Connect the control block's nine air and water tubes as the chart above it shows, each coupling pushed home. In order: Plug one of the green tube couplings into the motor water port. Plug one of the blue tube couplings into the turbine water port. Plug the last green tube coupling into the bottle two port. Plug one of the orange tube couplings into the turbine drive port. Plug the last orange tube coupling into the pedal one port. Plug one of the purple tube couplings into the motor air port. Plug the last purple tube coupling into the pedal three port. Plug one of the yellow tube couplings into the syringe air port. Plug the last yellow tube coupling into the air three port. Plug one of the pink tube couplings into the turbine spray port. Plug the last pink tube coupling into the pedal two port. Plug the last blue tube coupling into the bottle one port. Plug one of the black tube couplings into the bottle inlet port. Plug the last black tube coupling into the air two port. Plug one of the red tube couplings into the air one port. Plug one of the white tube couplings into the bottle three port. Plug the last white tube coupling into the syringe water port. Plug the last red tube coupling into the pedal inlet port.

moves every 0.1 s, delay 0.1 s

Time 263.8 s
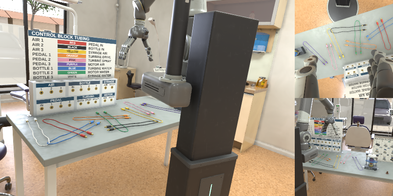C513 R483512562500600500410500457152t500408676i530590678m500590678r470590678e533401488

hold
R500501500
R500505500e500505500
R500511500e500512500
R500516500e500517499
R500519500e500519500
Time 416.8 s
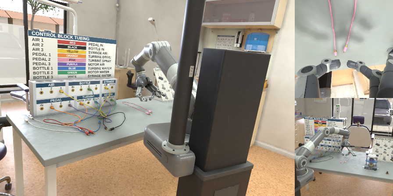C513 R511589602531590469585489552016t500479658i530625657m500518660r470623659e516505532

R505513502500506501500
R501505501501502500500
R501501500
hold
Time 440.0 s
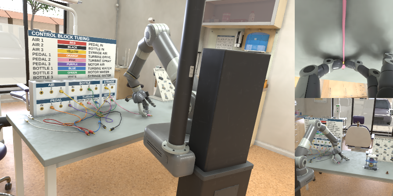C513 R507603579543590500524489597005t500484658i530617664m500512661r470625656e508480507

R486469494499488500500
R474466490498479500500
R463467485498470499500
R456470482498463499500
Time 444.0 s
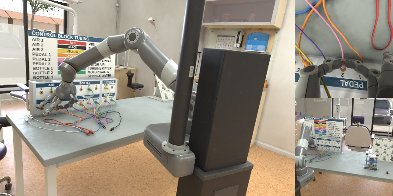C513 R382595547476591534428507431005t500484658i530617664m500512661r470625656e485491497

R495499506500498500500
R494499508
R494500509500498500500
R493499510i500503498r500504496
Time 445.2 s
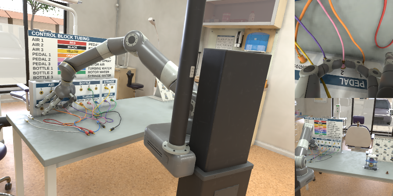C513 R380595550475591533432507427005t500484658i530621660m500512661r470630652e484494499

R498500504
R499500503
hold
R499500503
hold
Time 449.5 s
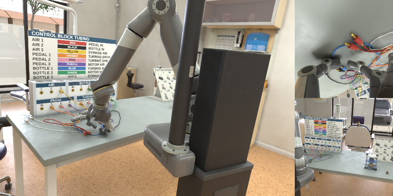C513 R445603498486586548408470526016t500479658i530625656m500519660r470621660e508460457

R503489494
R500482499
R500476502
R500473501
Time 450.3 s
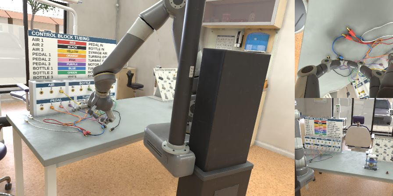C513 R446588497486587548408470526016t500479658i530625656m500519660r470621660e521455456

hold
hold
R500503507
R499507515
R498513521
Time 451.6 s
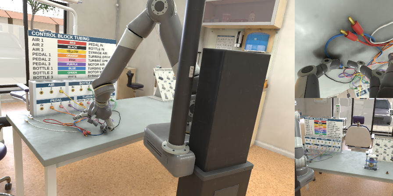C513 R443603505486587548408471526016t500479658i530625656m500519660r470621660e506461460

R488500485
R490498488
R493494492
R498487497
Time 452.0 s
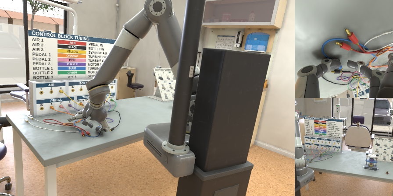C513 R438602499486587548408471526016t500479658i530625656m500519660r470621660e505461458

R501480501
R502475502
R501474501
R500480500
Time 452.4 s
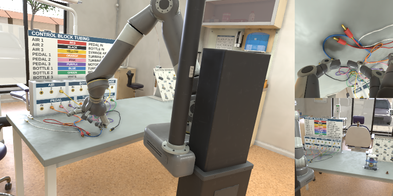C513 R439593500486587548408470526016t500479658i530625656m500519660r470621660e513458458

R500487500
R500494500
R500498500
hold
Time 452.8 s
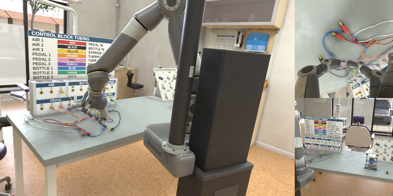C513 R439588500486587548408470526016t500479658i530625656m500519660r470621660e516457457

hold
R506502505499502496500t500496500m500504500
R514504510497505492500
R519509513496507490500t500496500
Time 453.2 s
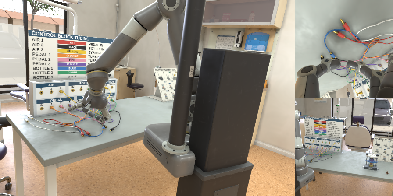C513 R442589502493588547408476530021t500477658i530625656m500521660r470621660e515457459

R521512514496507489500
R514511510497505492500
R507509505
R503505502500501499500
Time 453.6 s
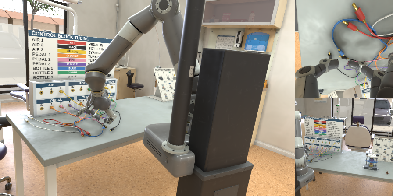C513 R448594506506590543408488538024t500475658i530625656m500523660r470621660e510459462

hold
hold
hold
R500504499
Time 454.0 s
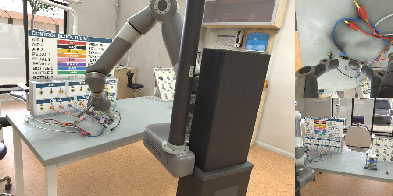C513 R448595506507590543408489538024t500475658i530625656m500523660r470621660e510460462

R500511498500501500500
R500518497
R500521496500501500500
R501518498
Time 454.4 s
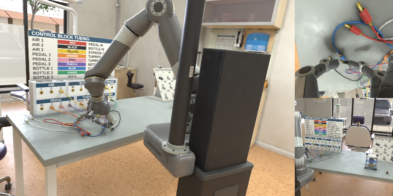C513 R449603505508590543409489540024t500475658i530625656m500523660r470621660e504462463

R500513499
R500508500
R500505500
hold
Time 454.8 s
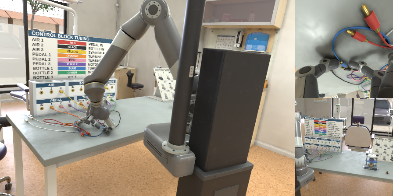C513 R449605505508590543409489540024t500476656i530625656m500523660r470621660e501464464

Rt500499502
R499502500500501500500
Rt500498503
hold
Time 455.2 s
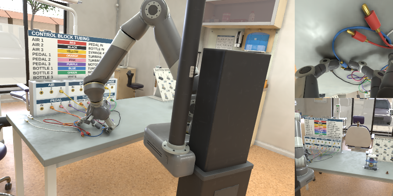C513 R449605505509590542409490540024t500476657i530625656m500523660r470621660e501464464

Rt500503502m500496500r500503497
Rt500504501m500495500
Rm500495500
Rt500503501m500495500
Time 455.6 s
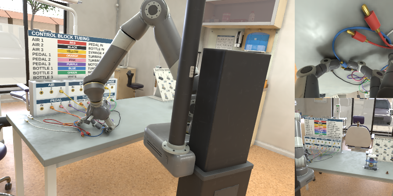C513 R449605504509590542409490540016t500479657i530625656m500518660r470621661e501464464

Rt500502501m500495500
Rt500502501m500495500
Rt500503501m500495500
Rt500503501m500495500
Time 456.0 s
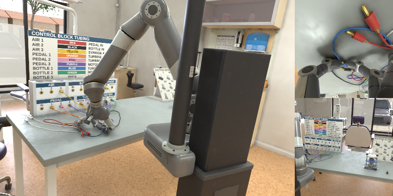C513 R449605504509590542409490540009t500481657i530625656m500513660r470620661e501464464

Rt500500501m500498500
Rt500503498i500497503m500491494r500502498
Rt500509495i500494505m500482488r500499501
R500502501t500514492i500493506m500476482r500495504
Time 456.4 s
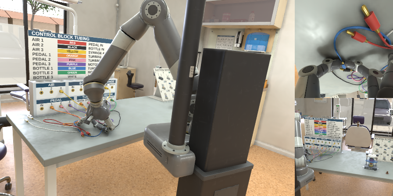C513 R449605504508590542409490540006t500482656i530623659m500511660r470619662e501464464

Ri500492506m500477484r500493505
Rt500515492i500492506m500475483r500492506
Ri500492506r500492505
Ri500492505r500492505
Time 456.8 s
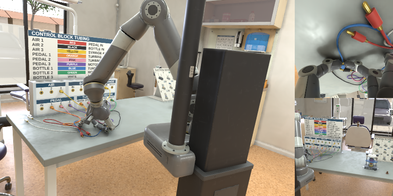C513 R448605504508590542409489540006t500482657i530616664m500511660r470611668e501464464

Ri500492505
Ri500504497r500505496
Ri500512491r500514490
Ri500513489r500514490
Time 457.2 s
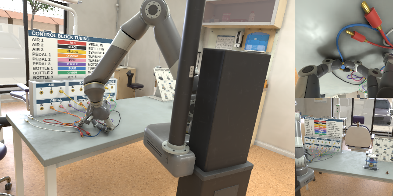C513 R448605505508590543409489540005t500483657i530622659m500511660r470615665e501464464

Ri500513488r500514489
Ri500503497r500509492
Ri500504496
Ri500501499
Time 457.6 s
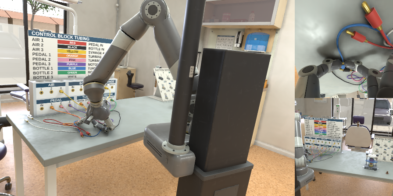C513 R448605505508590542409489540005t500483657i530627655m500511660r470626656e501464464

hold
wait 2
R500500501
R500496501
R500487501500499500500
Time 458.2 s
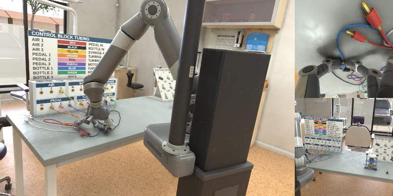C513 R448605505508590542409490540005t500482657i530627655m500511660r470626655e502464464

R499476502500497500500
R496467509500493500500
R492461516500488499500
R486461526499481498500
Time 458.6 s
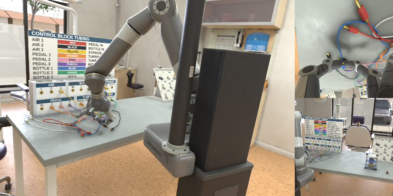C513 R446591508504590543405490530005t500482658i530627655m500511660r470626655e512459463

R482465534499475498500
R478473541500473498500
R476480546501473498500
R474486549501473498500
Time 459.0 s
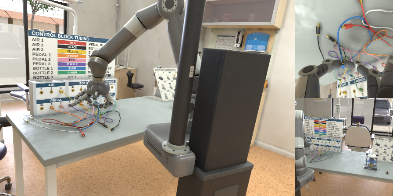C513 R436578526490590541401494490005t500482658i530627655m500511660r470626655e517457468

R474488549501473498500
R476488546501472498500
R477487544501472498500
R478488541501474499500
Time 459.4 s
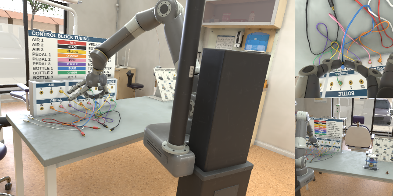C513 R423572548476591534416499445005t500482658i530627655m500510660r470626655e516461481

R478490538501476500500
R481495530501482500500
R485501521501490500500
R489504512
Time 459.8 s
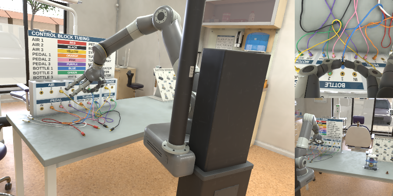C513 R415571560470591529431500428005t500482658i530627655m500510660r470626655e514468493

R494503506
R498501503
hold
hold
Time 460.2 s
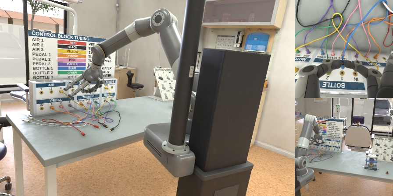C513 R414571561470591529431500428005t500482658i530627655m500510660r470626655e513469495

hold
hold
hold
hold
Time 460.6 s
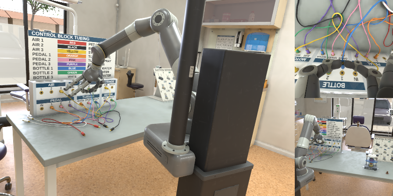C513 R414571561470591529431500428005t500482658i530627655m500510660r470626655e513469495

hold
hold
R498500502
R495500504500501500500
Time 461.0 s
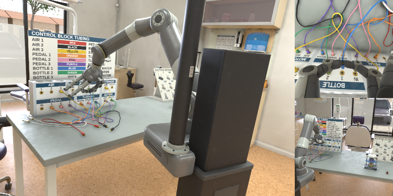C513 R413571562470591529430500428005t500482658i530627655m500510660r470626655e513469495

R492500507500503500500
R490500509500504500500
R490501509500504500500
R489501509500504500500
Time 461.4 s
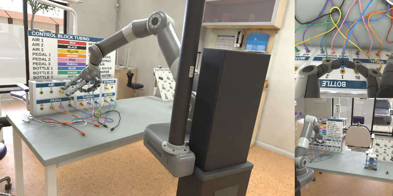C513 R409571565471591531426500432005t500482658i530627655m500510660r470626655e508472497

R491501508
R494501507
R496501505
R496500504
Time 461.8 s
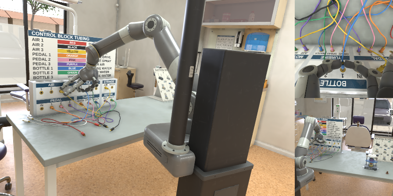C513 R406572568472591531426500433005t500482658i530627655m500510660r470626655e505475499

R497501502
R498501502
hold
hold
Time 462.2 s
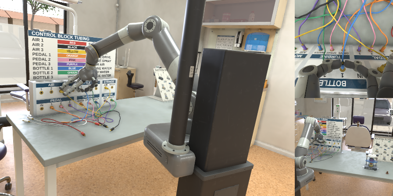C513 R405572569472591531426500433005t500482658i530627655m500510660r470626655e504476499

R498499502
R497499502500498501500
R495500504
R493499505501497500500
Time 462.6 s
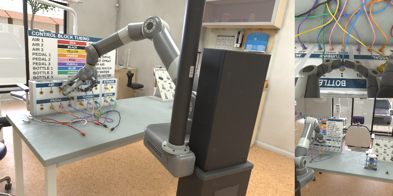C513 R404572569471591531427499432005t500482658i530627655m500510660r470626655e504477500

R493500506500497500500
R492499507500497500500r500499501
R492499507r500497503
R492499507r500495505
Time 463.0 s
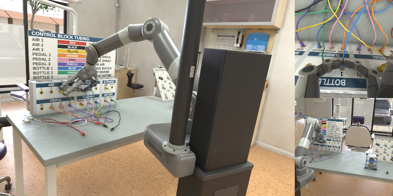C513 R403572570470591530429500429005t500482658i530627655m500510660r470627655e504479502

R492500506500499501500
hold
R494500504500501500500
hold
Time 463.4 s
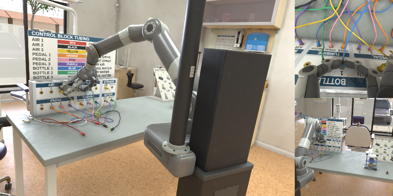C513 R403572571469591529431500427005t500482658i530627655m500510660r470626656e504479503

R494500503
R495500503
R497500502
R499500501
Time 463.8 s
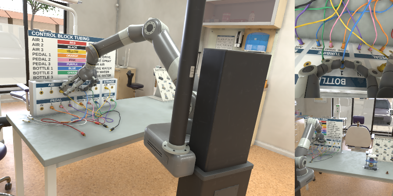C513 R403572571469590529432500427005t500482658i530627655m500510660r470626656e505479503

hold
hold
Rt500509495i500500499m500486491r500500499
Rt500501499m500498499r500499500
Rt500499500i500501500m500501500r500500501
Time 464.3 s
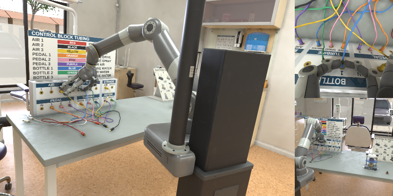C513 R403572571469590529432500427005t500481658i530624657m500510660r470626655e505479502

Rt500497500m500503500
Rt500496500m500505500r500498502
Rt500494500i500501499m500508500r500498502
Rt500498500i500500501
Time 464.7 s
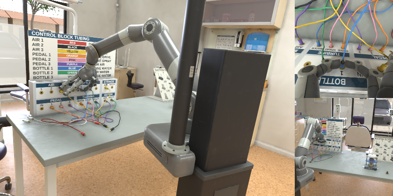C513 R403572571469591529431500427011t500479658i530626655m500513660r470626655e505479502

Rt500501500r500498502
Ri500498502r500498502
Rt500502500
R500498501r500497503
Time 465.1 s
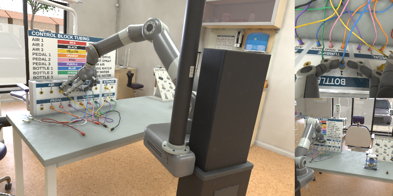C513 R403572571469590529432500427017t500478658i530625657m500518660r470626655e505479503

R501495500
R504491496r500497503
R510486490500503500500
R517486483499507500500r500499501
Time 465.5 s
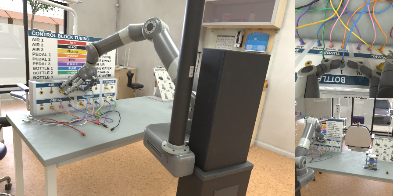C513 R405568569470590530430500428016t500479658i530624658m500519660r470623658e507475500

R522487475499515501500r500501499
R523492471499524500500
R524496470499531500500
R523499470499535500500r500502498
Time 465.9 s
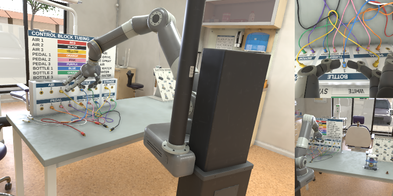C513 R414565559477590536413498450016t500479658i530624658m500519660r470623659e510466486

R525499469499539500500
R526499467500541500500
R527500465500543500500r500503497
R528501465500544500500
